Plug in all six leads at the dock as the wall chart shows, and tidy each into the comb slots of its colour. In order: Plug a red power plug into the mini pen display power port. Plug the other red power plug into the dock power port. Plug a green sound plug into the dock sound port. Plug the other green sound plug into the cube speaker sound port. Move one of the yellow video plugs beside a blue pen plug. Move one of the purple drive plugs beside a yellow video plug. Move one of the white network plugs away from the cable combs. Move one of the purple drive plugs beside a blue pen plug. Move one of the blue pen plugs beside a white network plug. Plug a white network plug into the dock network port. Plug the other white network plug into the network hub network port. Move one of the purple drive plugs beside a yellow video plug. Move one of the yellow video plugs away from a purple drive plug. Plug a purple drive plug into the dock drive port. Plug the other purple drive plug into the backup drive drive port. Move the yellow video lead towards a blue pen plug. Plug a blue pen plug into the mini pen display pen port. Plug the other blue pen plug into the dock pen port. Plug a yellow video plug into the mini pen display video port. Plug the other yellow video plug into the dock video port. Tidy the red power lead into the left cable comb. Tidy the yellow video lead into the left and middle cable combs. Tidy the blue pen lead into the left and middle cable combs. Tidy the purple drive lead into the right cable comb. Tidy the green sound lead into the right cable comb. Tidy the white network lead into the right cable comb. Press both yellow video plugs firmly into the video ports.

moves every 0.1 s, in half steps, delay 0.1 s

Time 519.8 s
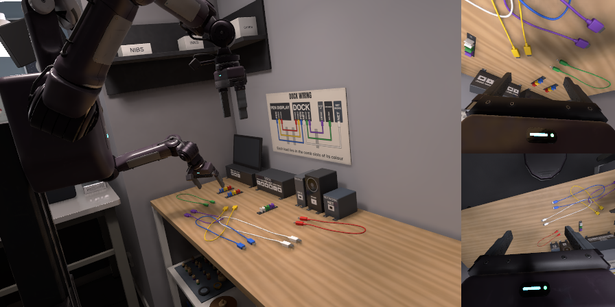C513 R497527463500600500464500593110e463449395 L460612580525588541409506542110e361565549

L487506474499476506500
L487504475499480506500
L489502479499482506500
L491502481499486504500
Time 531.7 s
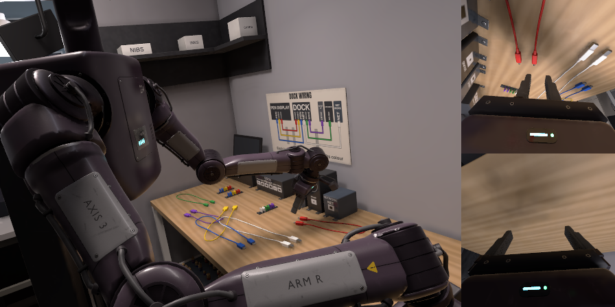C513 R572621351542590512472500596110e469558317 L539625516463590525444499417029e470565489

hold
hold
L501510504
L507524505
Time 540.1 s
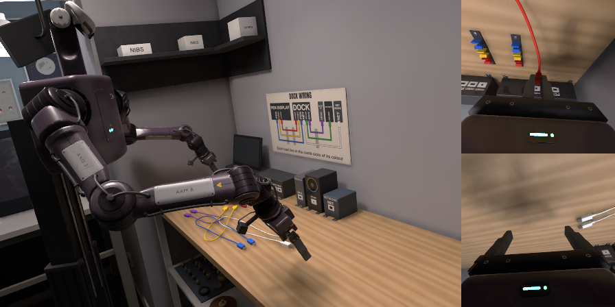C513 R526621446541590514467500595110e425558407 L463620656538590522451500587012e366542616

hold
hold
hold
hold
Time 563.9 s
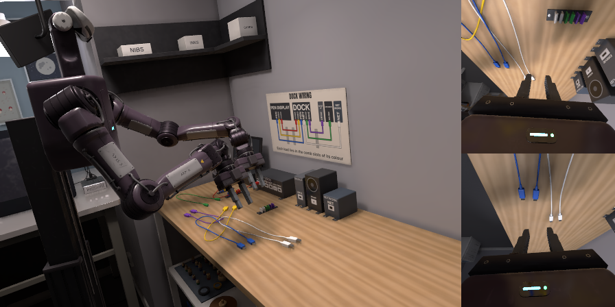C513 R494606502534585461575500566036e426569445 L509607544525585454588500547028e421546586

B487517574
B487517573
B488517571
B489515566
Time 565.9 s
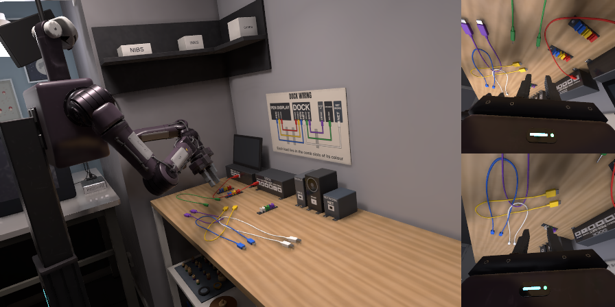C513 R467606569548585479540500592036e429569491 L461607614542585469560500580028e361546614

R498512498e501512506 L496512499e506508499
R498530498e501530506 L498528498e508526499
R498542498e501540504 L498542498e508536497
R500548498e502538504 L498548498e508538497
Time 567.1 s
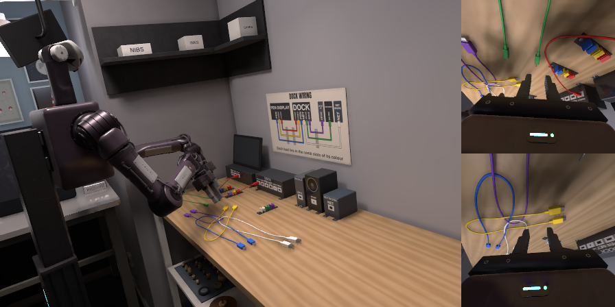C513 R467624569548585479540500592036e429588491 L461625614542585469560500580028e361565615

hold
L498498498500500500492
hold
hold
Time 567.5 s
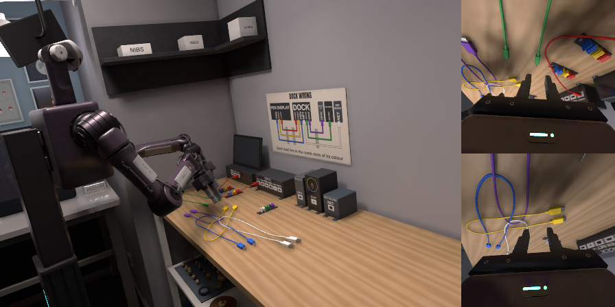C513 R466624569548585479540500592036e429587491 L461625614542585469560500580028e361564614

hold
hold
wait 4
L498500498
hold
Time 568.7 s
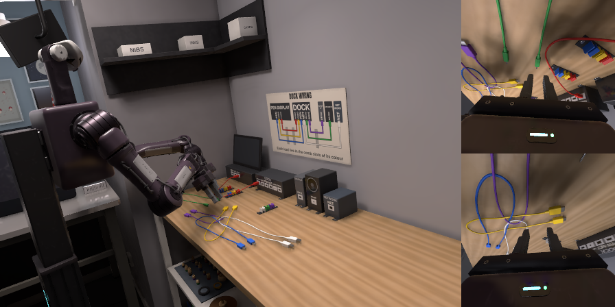C513 R466624569548585479540500592036e429587491 L461628613541585468561500579020e361564614

L493542495
L496534497500502500500
L496524497
L498512498
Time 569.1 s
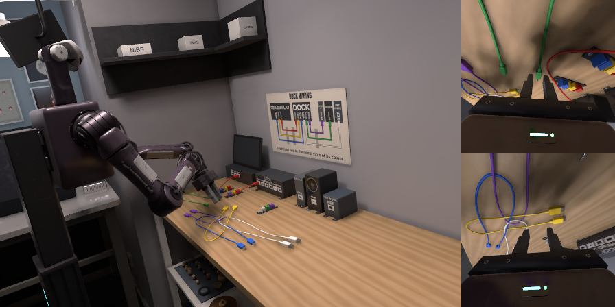C513 R466624569548585479540500592036e429587491 L461637613539585466565500576020e364564612

L496506499
hold
hold
L498498498500500500480
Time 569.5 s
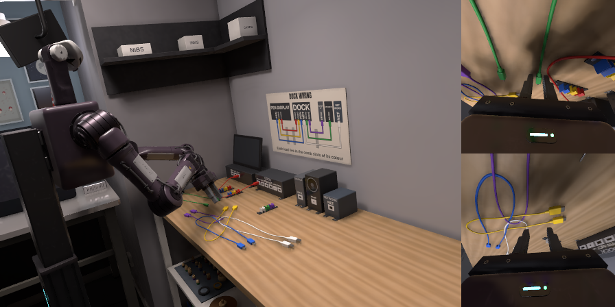C513 R466624569548585479540500592036e429587491 L461639613540585466565500576020e364564611

hold
hold
hold
hold
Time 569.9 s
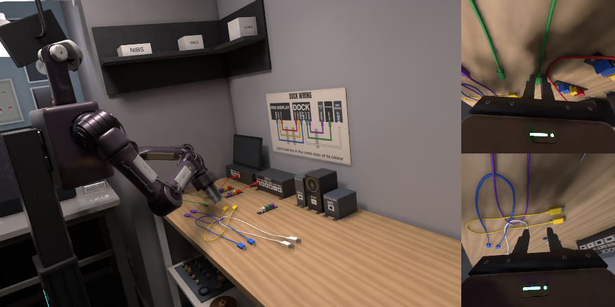C513 R466624569548585479540500592036e429587491 L461639613539585466565500576011e365564611

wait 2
L496492499
L496482499
L499474504500494500500
L502470512500486500500
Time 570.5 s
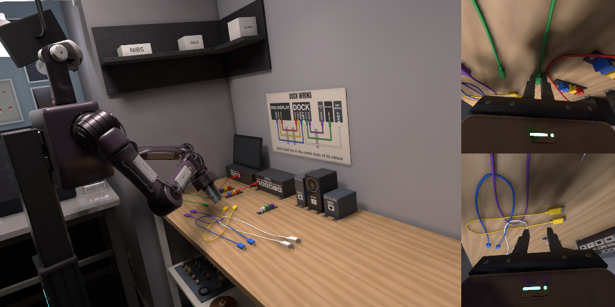C513 R467624569548585479540500592036e429587491 L461638613540585466565500576011e364564612

L503472520500478500500
L506478528500470500500
R496500501 L509484535500466500500
R495500505 L511486535500464500500
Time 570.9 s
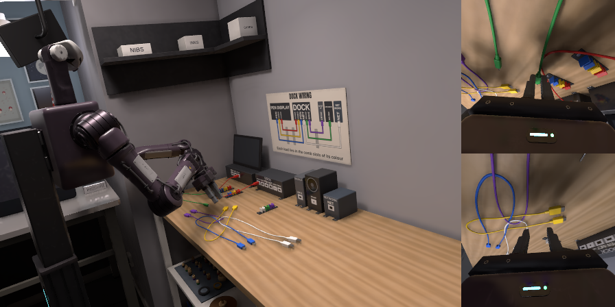C513 R466624569548585479540500592036e429587491 L462632618544585473552500586011e360566613

R490500513 L511486535502462498500
R483500524 L511486535502462498500
R478502535 L509486535500464500500
R475504540 L509484537500464500500
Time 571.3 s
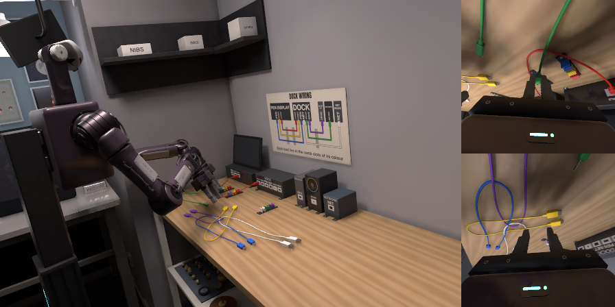C513 R464625572548585479540500592036e429587494 L465630626550585487525500597011e357569614

R471504542 L511486535500464500500
R471504542500502500500 L511486535500464500500
R473504542 L511486535502464500500
R471504542 L511486535502462500500
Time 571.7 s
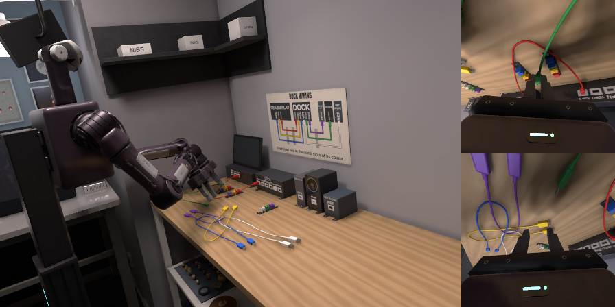C513 R459626581548585478541500591036e428585503 L467627635552586501498500600011e357569613

R471504542 L508486533500464498500
R473502542 L506488529500468498500
R473504540 L505492522500476500500
R473502540 L504492512502486500500
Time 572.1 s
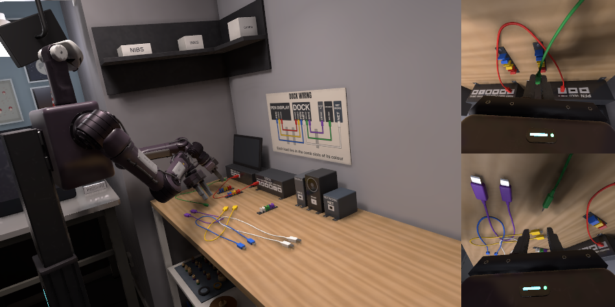C513 R453627591548585478541501591036e426582513 L470625643550585515471501596011e358569612

R478502531 L501494504502494500500
R484502520
R491500509
hold
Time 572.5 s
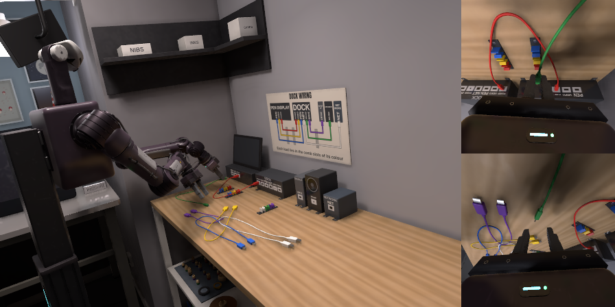C513 R448628599548585478541501591036e423579520 L470624645549585519465500594011e359569612

hold
hold
hold
R500508498500502500500
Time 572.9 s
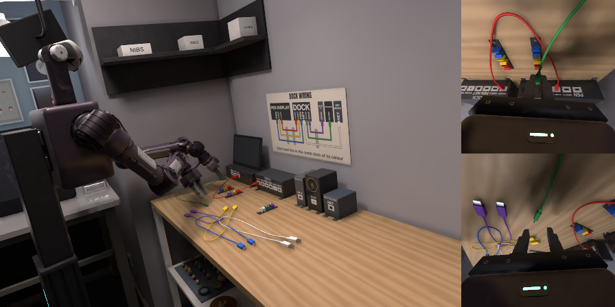C513 R448628599548585478541500591036e423579520 L470624645549585519465500594011e359569612

R501518496
R501526496502502500500
R499532496
R499532496500502500500
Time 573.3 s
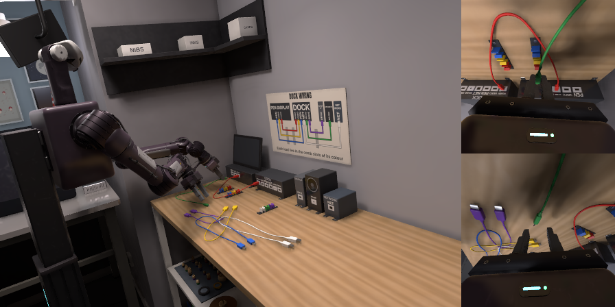C513 R448632599548585478542500591036e422579520 L470624645549585518465500594011e359569612

R500530498
R500520498
R500510498
R499504496502500502500
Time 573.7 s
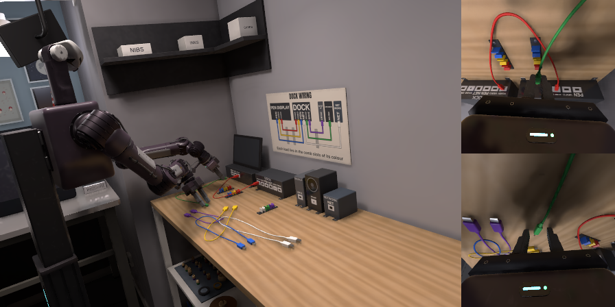C513 R448639599547585477543500590036e421579521 L470624645549585519465500594011e359569612

hold
hold
R500498498500500500464
hold
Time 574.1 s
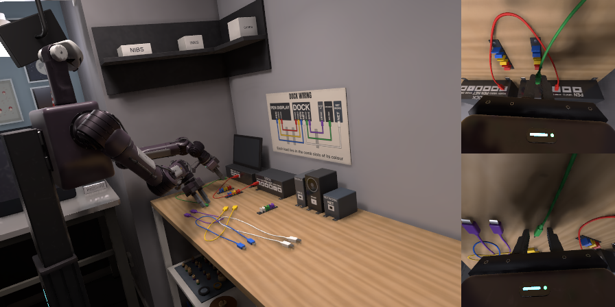C513 R448639599547586478543500590036e421579521 L470624644549585519465500594011e359569612

hold
hold
hold
hold
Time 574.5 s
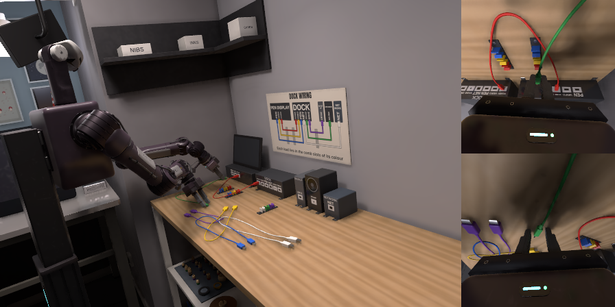C513 R448639599547586478543500590022e421579521 L470624645549585518465500594011e359569612

hold
hold
hold
R499490496
R501480496500498500500 L498496496500498500500
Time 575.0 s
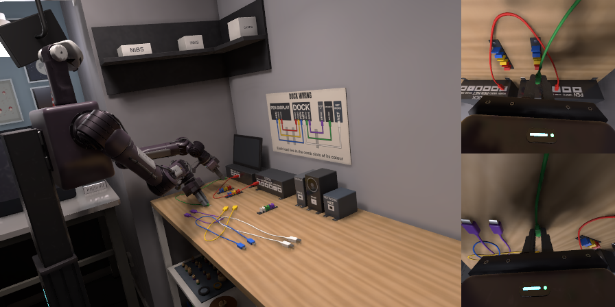C513 R448639599547586478543500590010e421579521 L470624645549585518465500594011e359569612

R505468495500492500500 L491492495
R511460493500486500500 L485486492500496500500
R521458487500478498500 L475480491500492500500
R526458485500472498500 L468474488500490500500
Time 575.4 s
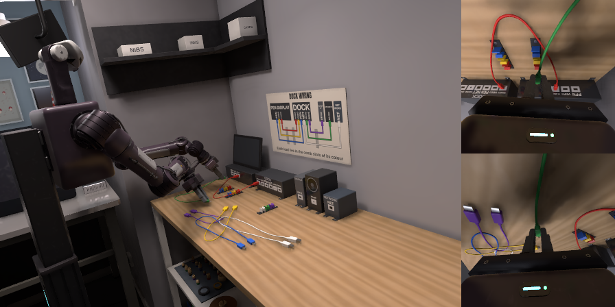C513 R450633599548586481537500593010e423580518 L469623644549585519463500593011e357570612

R530460484500468500500 L466472488500490502500
R532460484500466500500 L466470486500490502500
R534460485500466500500 L466472488500490500500
R532462486500466500500 L466472488500490500500
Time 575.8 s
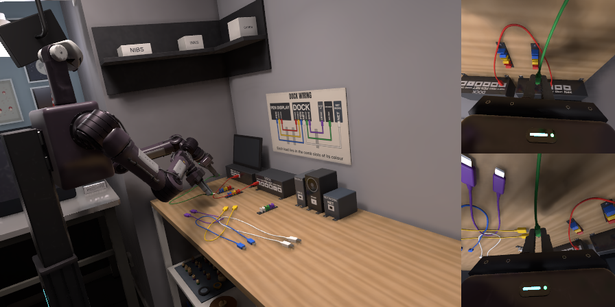C513 R456624596552585493514500599010e429582509 L462617642547585523456500590011e352574611

R530462486500466500500 L464470488500490500500
R530462486500466500500 L464470486500490500500
R530462484500466500500 L464472486500490502500
R530462484500466500500 L466472488500488502500
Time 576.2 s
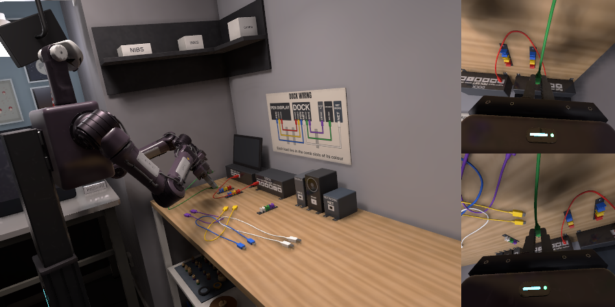C513 R464616593552585507487500599010e430584501 L454611640545585527449500586011e347579608

R532460486500466500500 L466470488500488500500
R532460486500466500500 L466470486500490500500
R530462486500466500500e479508509 L464472488500490500500
R528462486500468498500e476506517 L464472488498490500500
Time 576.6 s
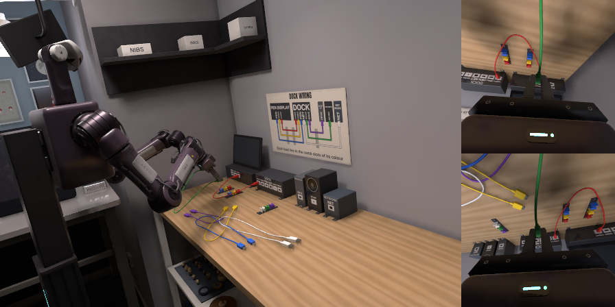C513 R471607590547586521461499592010e427587496 L446604637543585531442500582011e346583602

R528462486500470500500 L466472488498490502500
R526468487500472500500 L470476490500490502500
R519474490500478500500 L479482493
R511482494498486500500 L485488494500496500500
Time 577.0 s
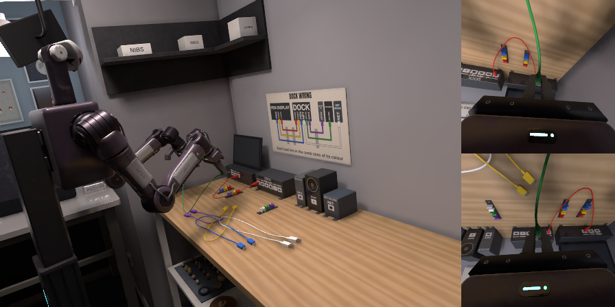C513 R478600587541585532440499580010e420589501 L439599635540586533436500577011e349587591

R504492498 L490494497
R500496498500500498500 L496496499
hold
R498498498
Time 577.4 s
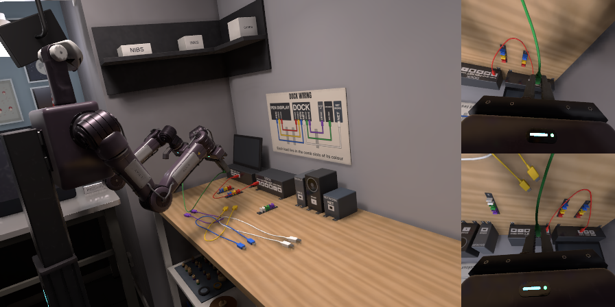C513 R479598587539586533435500576010e418589504 L437598635539586534434500576011e350588588

hold
hold
hold
R496498499
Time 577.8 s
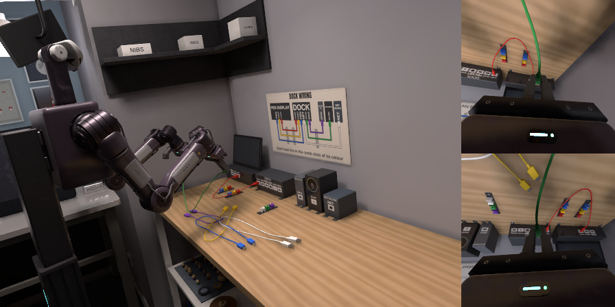C513 R479598587540585534435500576010e418589504 L437597635539586534435500576011e350588588

hold
hold
hold
B500497498
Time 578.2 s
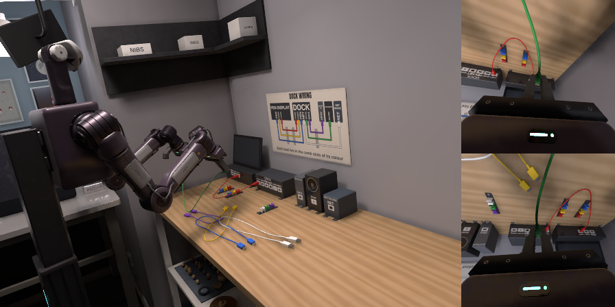C513 R479598587540585534435500576010e418589504 L437597635539586534435500576011e350588588

B502488493
B503475487
B505462480
R508500487502498502500 B506453474
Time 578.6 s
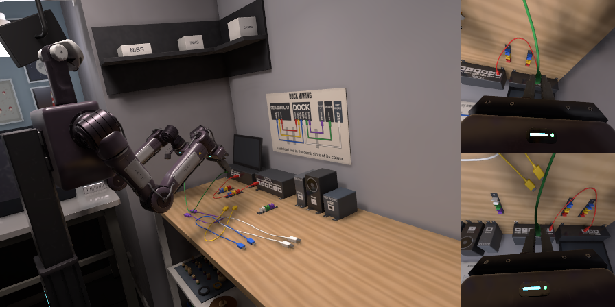C513 R483597582541585532437501578010e422589499 L442598631540586532436501577011e356588584

R505500491 B506446471
B506443470
B506444470
B506449471
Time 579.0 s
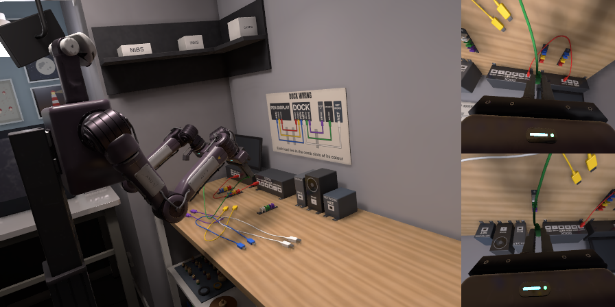C513 R507598551542585530443499582010e437589476 L471597604542586529443500582011e379588567

B505455475
B504465481
B503476487
B501489494
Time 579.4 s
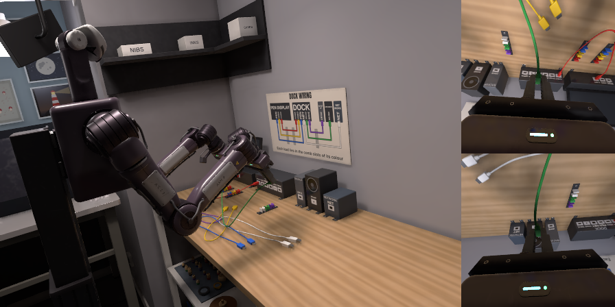C513 R524598524545585527450499586010e448589455 L492597579544586526449500586011e397588549

hold
hold
hold
hold
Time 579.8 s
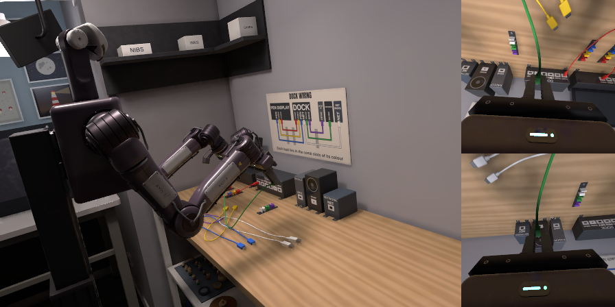C513 R525597522545585526451500587010e450589452 L494597577545586525450500587011e399588547

R503500492
hold
hold
hold
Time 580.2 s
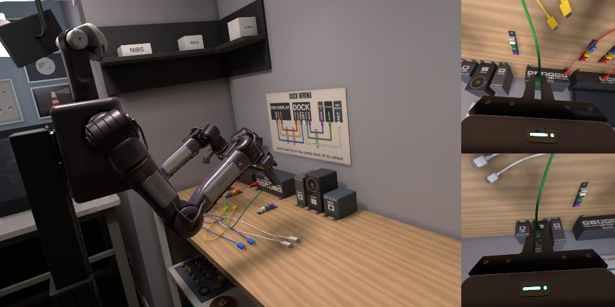C513 R526598521545585526451500587010e449589452 L494597576545586526450500587011e399588547

R504508503 L503508506
R515520510 L515520508
R529536518 L528536515
R538552525 L537552521
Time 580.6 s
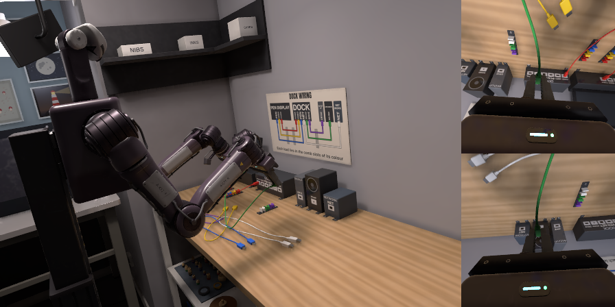C513 R527600522545585526451500587010e452589450 L496600577545586526450500587011e399587552

R544562529 L544564529
R548566532 L547568532
R550568532 L547570534
R550566530 L548568532
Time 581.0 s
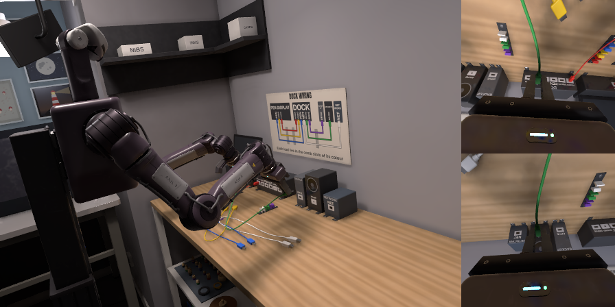C513 R537614529545586525451500587010e464583444 L506613583544586526450500587011e397580569

R548558528 L546560530
R544548529 L544548527
R537534523 L537532521
R531518518 L530518516
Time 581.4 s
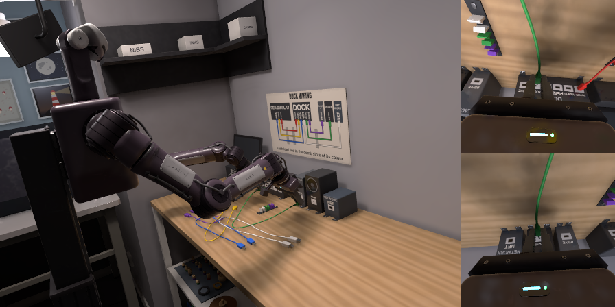C513 R549627536545586525451500587010e472576449 L517628591545586526450500587011e404573573

R518506514 L521506507
R509500507 L510500503
R502498502500500498500 L504498499
hold
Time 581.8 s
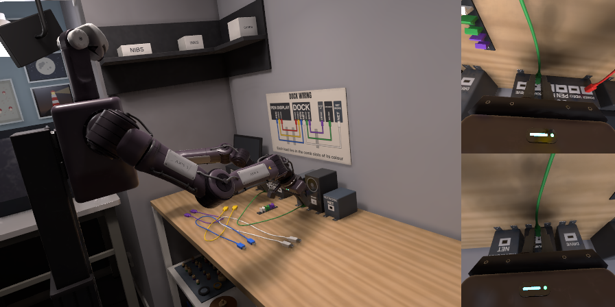C513 R554630539545585526451500587010e474572454 L522631594545586526450500587011e409570571

hold
hold
R498498500 L500500500
R502498500 L504500501502500498500
R506498501 L508498503
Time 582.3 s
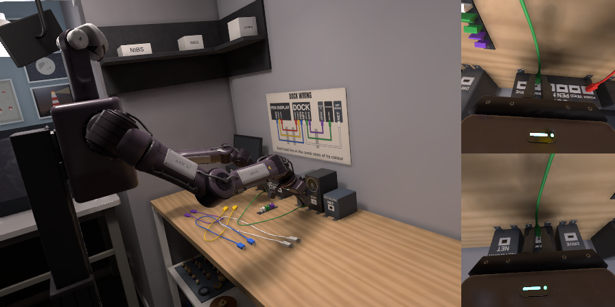C513 R554631539546585525451500587010e474571455 L523631594545586526450500587011e410569571

R508498503500500502500 L511496505500502500500
R511496505 L513496504
R511496507 L513496506
R513496508 L513496508500498500500
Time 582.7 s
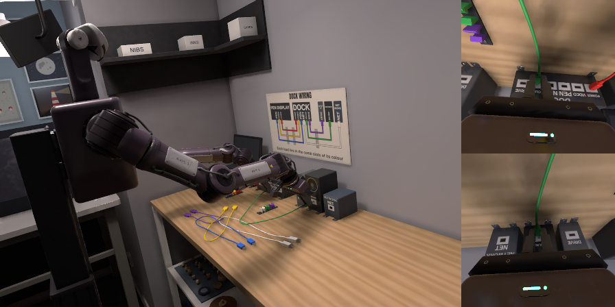C513 R557631540545586525451500587010e475569458 L525631595545585525451500587011e413567570

R515494508500500500500 L517496510500498500500
R515494508 L515496510500500500500
R515496508502500498500 L517496510501500496500
R517498508510500485500 L515498510508500485500
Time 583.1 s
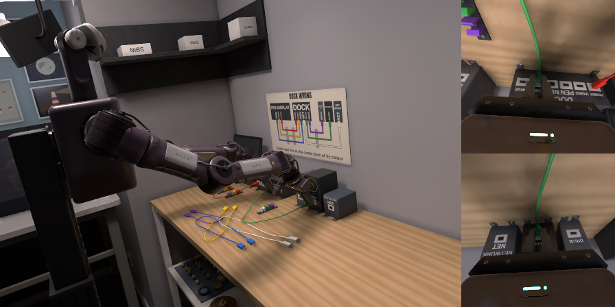C513 R559631541544587525451500587010e476564463 L527631596544587525451500587011e418563568

R515500508515500476500 L513500508513500474500
R509496505507500491500 L513496510504500487500
R509492505495500509500 L513492510495498507500
R509492505495502509500 L513494508495498509500
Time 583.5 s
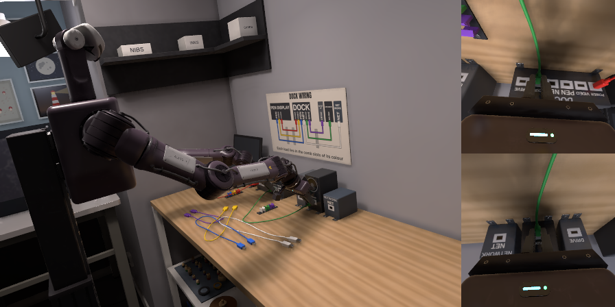C513 R560631542549582529450500587010e476567460 L528631597550582528452500587011e415566569

hold
L513496508
hold
R507494505502500498500
R502494502 L509496505
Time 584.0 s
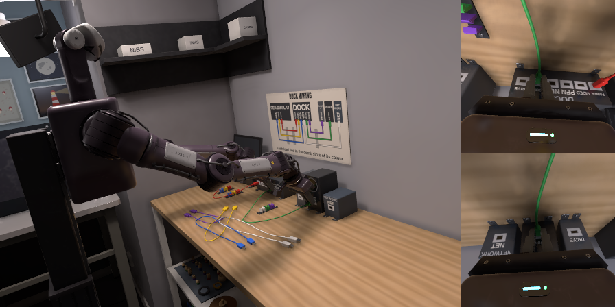C513 R560631542545585526451500587010e477563464 L528631597545586526451500587011e419563568

R498494500 L502496502
R496494499 L498496500
R494494497500500500500 L494496497500500498500
L494496497
